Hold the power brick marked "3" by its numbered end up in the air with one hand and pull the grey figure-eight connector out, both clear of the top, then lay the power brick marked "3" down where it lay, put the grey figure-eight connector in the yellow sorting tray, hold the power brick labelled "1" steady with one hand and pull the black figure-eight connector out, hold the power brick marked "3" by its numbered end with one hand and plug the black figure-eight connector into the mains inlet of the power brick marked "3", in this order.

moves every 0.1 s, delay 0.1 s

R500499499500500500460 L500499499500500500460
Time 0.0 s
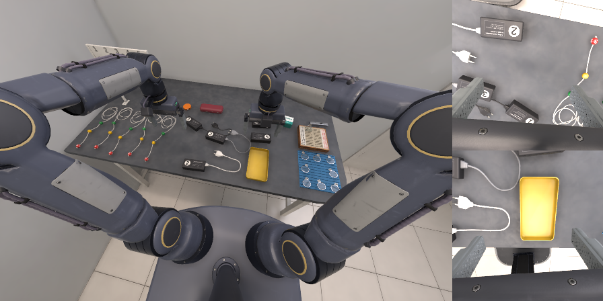C558 R536620342500600500599500489110e574538277 L446616348500600500401500510110e429536274

R500500500500499500460 L501500500500501500460
R498502501500498500460 L503502502501503499460
R496504504500495500500 L506504505501507499500
R493506507500492500500 L508507508501511498500
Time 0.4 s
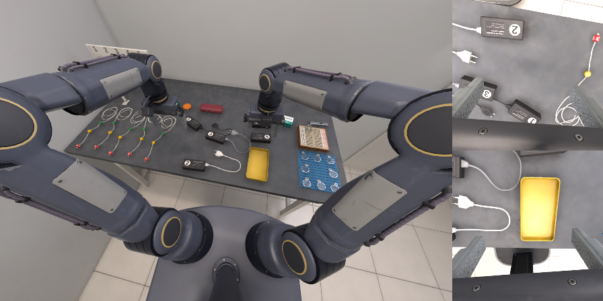C558 R535621343500600500600500493097e573539278 L447617349501600500401501516094e429537276

R491509510500490500460 L511509512502515497469
R490511512501488500462 L513511514502517497500
R489511512501487500500 L513512515502518497500
R489511512500487500500 L513512515503519496500
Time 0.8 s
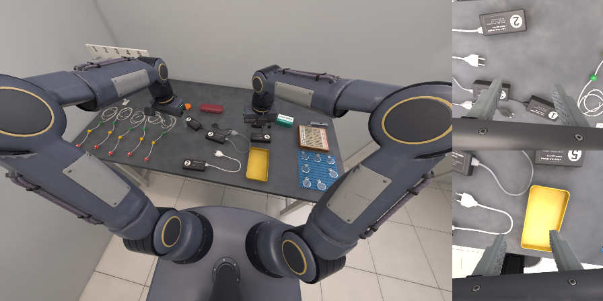C558 R531626348500600500599500511045e570542285 L452622356506600502408505539063e430538282

R489512512500487500500 L514512514503519496500
R489513512500487500500 L514512514502519496500
R489512512501487501500 L514513514502518496500
R489512512501487501500 L514513513503518496500
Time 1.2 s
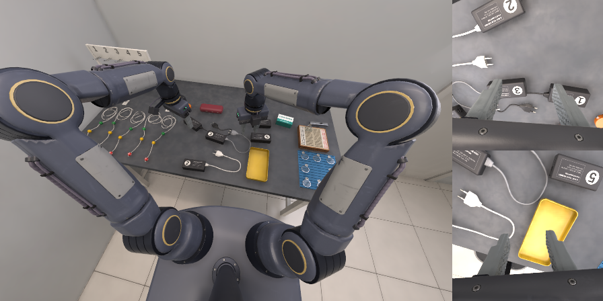C558 R526631354500600500595500530045e568546293 L458628362513599502424508564063e430542290

R489513511500487500500 L514513513503519497500
R489513511500487500500 L513514513502519497500
R489514511500486500500 L513515513502519496500
R490513510501487500500 L513514512503518496500
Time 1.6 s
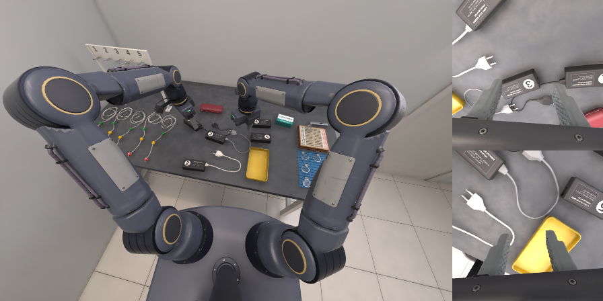C558 R521637358500600500589500546045e565550298 L463634368517598501443509581063e430545297

R490513509501487500500 L513514511503518496500
R490514510500487500500 L514515511502519496500
R489515510500487500500 L513516511502519497500
R490515509501487500500 L512516510503518497500
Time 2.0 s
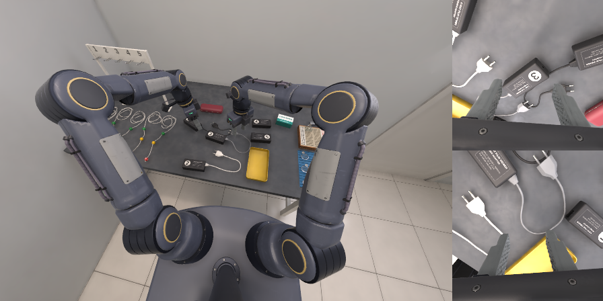C559 R516643363500600499578500563045e562555305 L469641373524597499469509595063e430551305

R490515508501487501500 L512516509503518496500
R491516508500487501500 L512517508502518496500
R491517508500487500500 L512519507502518497500
R491516507501487500500 L511519506503518497500
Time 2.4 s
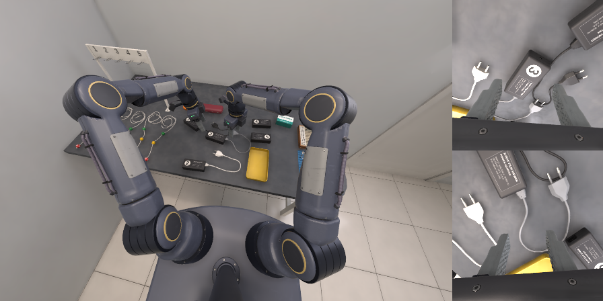C559 R512651368500600500561500579045e558563311 L475650378528596494500506600063e430561315

R491516505501487500500 L511518504503518496500
R492518505500487500500 L510520503502518496500
R493517504500488500500 L508519502502517497500
R494514503500490500500 L506517500502515497500
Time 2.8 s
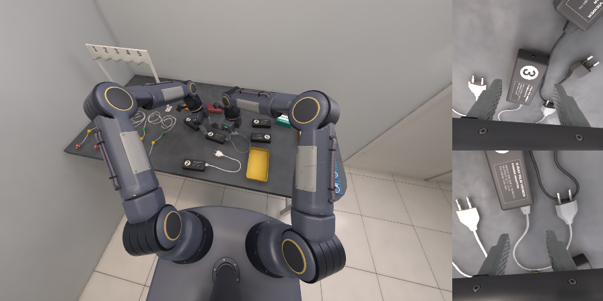C559 R508659370500600500545500589045e555569316 L479659380531594489527502596063e430569322

R496510501501493500500 L505511499502511498500
R498506500501496500500 L503507498501506499500
R500502500500498500500 L502502499
L501500499500501500500
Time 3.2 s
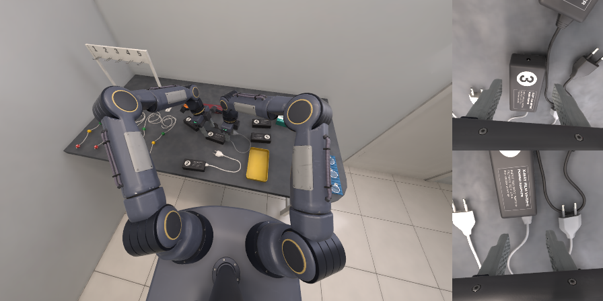C559 R506662371500600500538500592045e554571317 L480662379532594487537500593063e429572324

hold
hold
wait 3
R501498498 L501499498
hold
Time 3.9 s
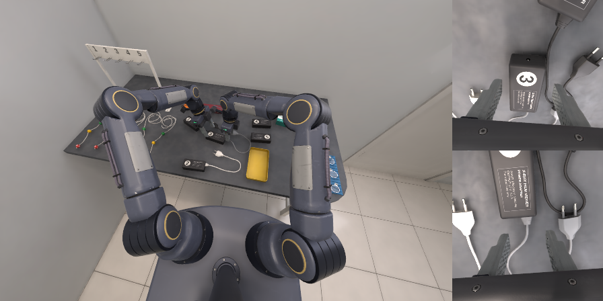C559 R506662371500600500538500593045e554572317 L480662380532594487538500592063e430573324

R501499498
L500499499
hold
R500499499500500501479
R500501499 L501503498
R500504500 L501509498
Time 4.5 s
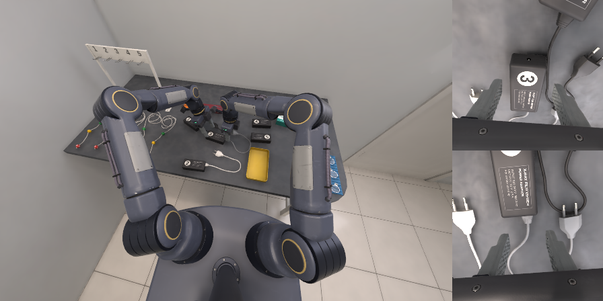C559 R507662371500600500538500593045e555571317 L480662379532594487538500592063e430573324

R500509500 L500516499
R499512500 L500519499501499500500
R499514500 L500517499
R499513500501499500500 L500512498500500500460
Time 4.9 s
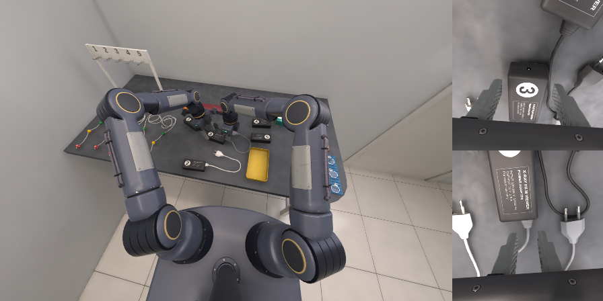C559 R506666371499600500538501593024e554573318 L480668379532594487538500593063e429575325

R498512500 L500506499500500500460
R498509500 L501501499500500500460
R497505501
R496503501 L501499499500500500460
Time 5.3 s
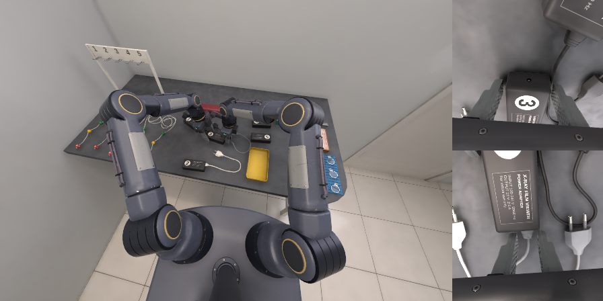C559 R505671371499600500537500593024e553576320 L480672379532594487537500593054e429577326

R496501501 L500499499500500500460
R497499501 L500499499500500500460
R498498500 L501499499500500500460
hold
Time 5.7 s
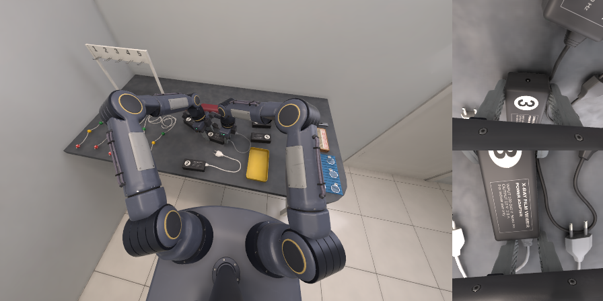C559 R504672372500600500537500593024e551577320 L480672379532594487537500593051e429577326

hold
R498499499500500501484
hold
hold
hold
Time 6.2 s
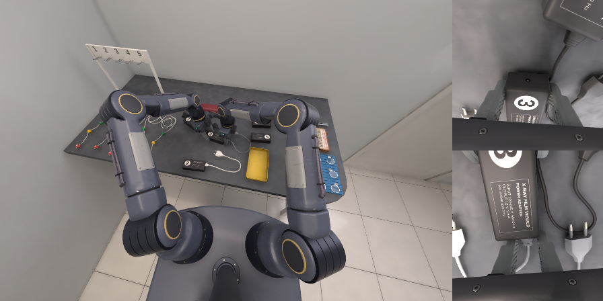C559 R503672372500600500537500593020e551578320 L479672379532594488537500593051e429577326

hold
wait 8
R499494499 L502495498
R499488499 L502489498
R499479499 L502480498
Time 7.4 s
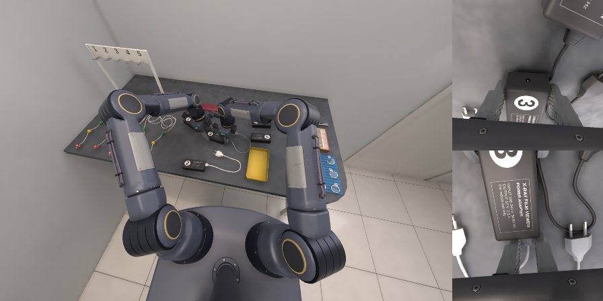C559 R503670372500600500537500593017e551577320 L479670379532594487537500593051e429576326

R500472499 L502472498
R500468499 L502468498
R501467499e506489494 L502468499
R501472499 L502472499
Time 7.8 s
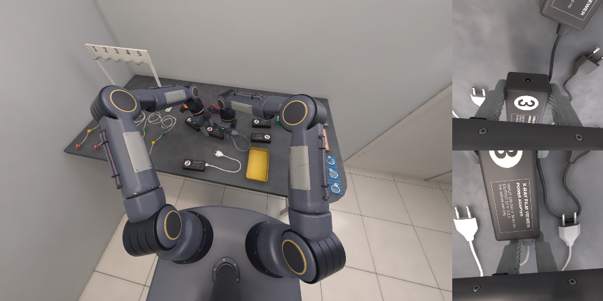C559 R503660372500600500537500593017e552572318 L480660379532594487537500593051e429572323

R501478499 L502478499
R502486498 L501487499
R504494497 L501494499
R507498496
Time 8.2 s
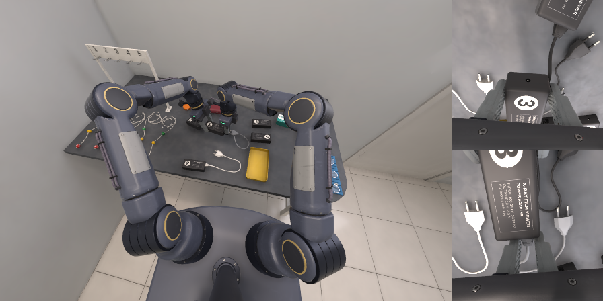C559 R504652372499600500537500593017e554569315 L480652379532594487538500593051e429568321

R510499495
R513499494
R516500494
R519500493
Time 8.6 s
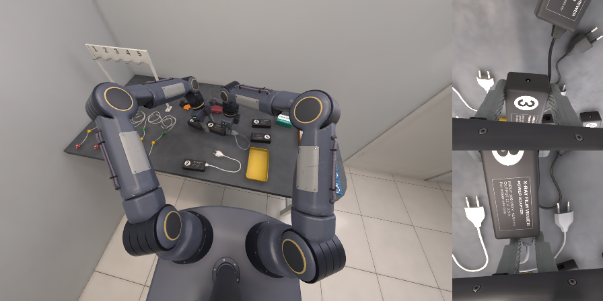C559 R506652370497600501537500593017e556567314 L482652378533593486539500592051e430568321

R522500492
R515499493
R508499495
R504500497
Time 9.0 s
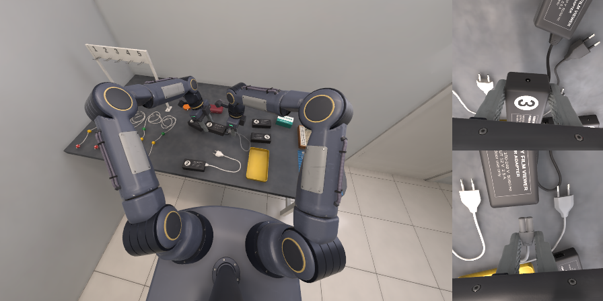C559 R513652368499600500537500593017e561564312 L480652379532594487537500593051e429568321

hold
R501500499
R501499499
hold
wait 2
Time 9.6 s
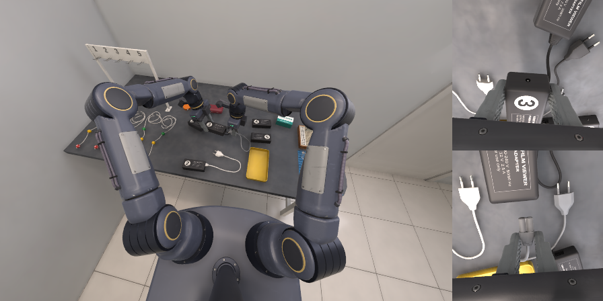C559 R513652368499600500537500593017e561564312 L480652379532594487537500593051e429568321

hold
hold
hold
hold
hold
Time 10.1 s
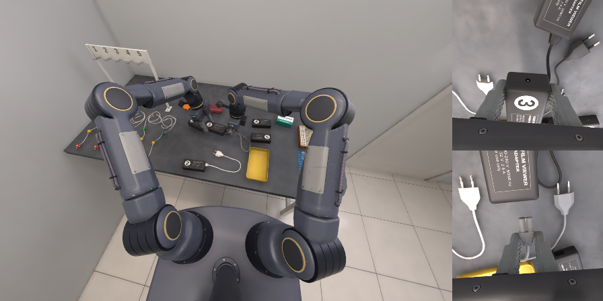C559 R513652368499600500537500593017e561564312 L480652379532594487537500593051e429568321

hold
hold
hold
hold
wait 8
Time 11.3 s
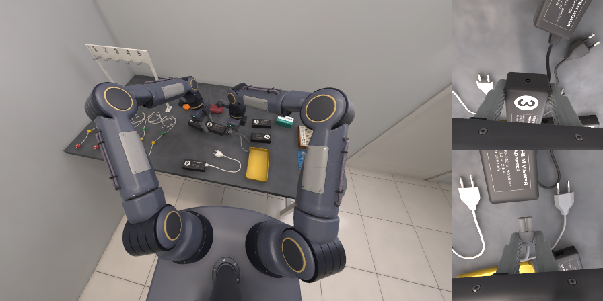C559 R513652368499600500537500593017e561564312 L480652379532594487537500593051e429568321

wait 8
R502499498500498500500 L500501499
R504499495500494500500 L500504499
R506498492501489500500 L501510499
R508498490501485500500 L501514498
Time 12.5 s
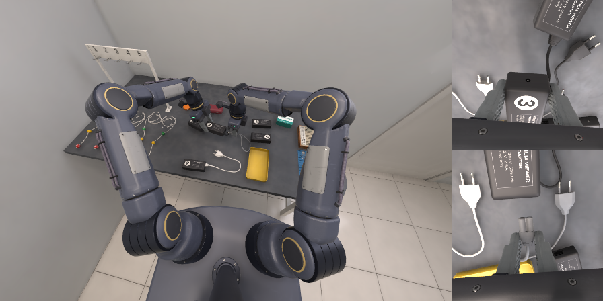C559 R514652367499600500533500594017e562564312 L480654379532594487537500593051e429568321

R510499488500482500500 L501517496
R511500487500481500500 L502520495
R510499487500481500500 L503522492
R510500487500481500500 L503522490
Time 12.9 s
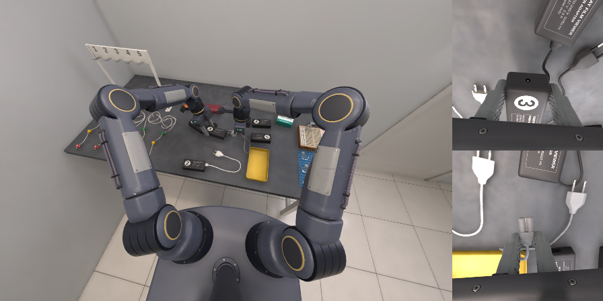C559 R518652362499600501505499600017e569561309 L481663378532594487537500593051e429572323

R510501487500481500500 L502520492
R510502488500481499500 L501516495
R509502488500481499500 L501510497
R509502487500481500500 L501505498501500500512
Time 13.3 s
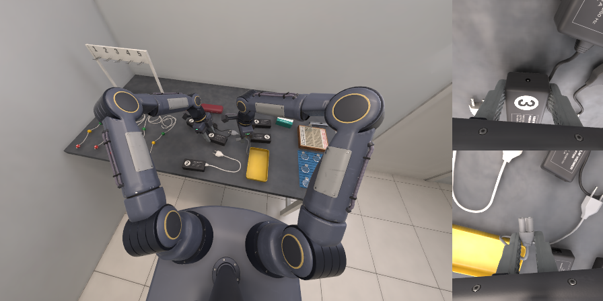C559 R522653357500600500475499597017e574560306 L481671375532594487537500593051e429575325

R509502486500481500500
R509502487500481500500e514502497
R509503487500481500500
R509504487500481500500
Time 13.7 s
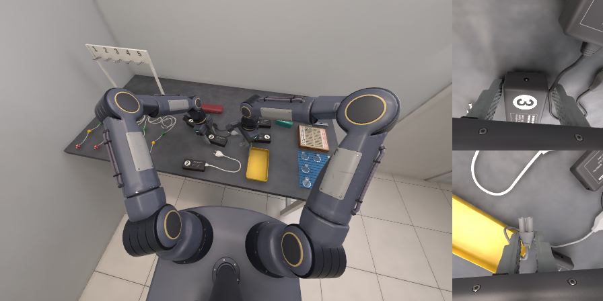C559 R526654353499600500452499588017e578560305 L481672375532594488537499593063e429575325

R508504487500481500500 L500493499
R508504487500481500500 L499486500
R508504488500481500500 L494480505500502500500
R508505487500481500500 L488477512500504500500
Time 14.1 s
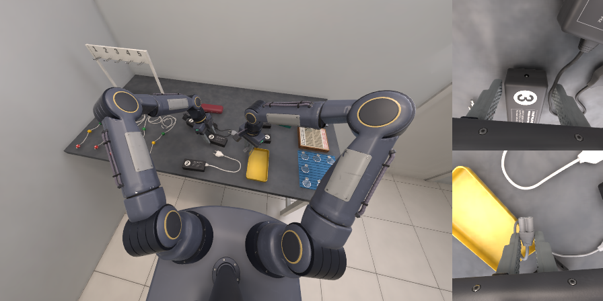C559 R529656347499600500429499570017e583560303 L481669375532594488537499593063e429573324

R508505487500481500500 L479481520500506500500
R508505487500481500500 L473487527500508500500
R508505488500481500500 L469493530499509500500
R508506488500481500500 L469496530500509500500
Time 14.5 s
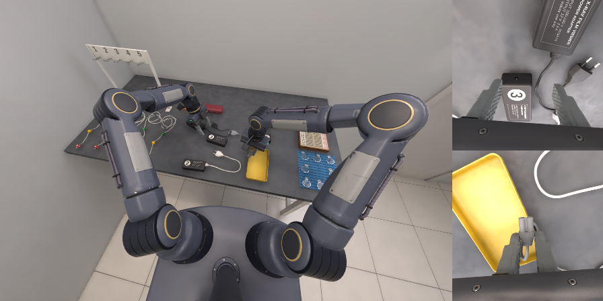C558 R533658342499600500411499546017e587560301 L473662384530594485546499589063e428576325

R507506487500481500500 L468499531500509500500
R507506487500481500500 L469500531500508500500
R508506488500481500500 L474502525500507500500
R508506487500481500500 L481503518501505500500
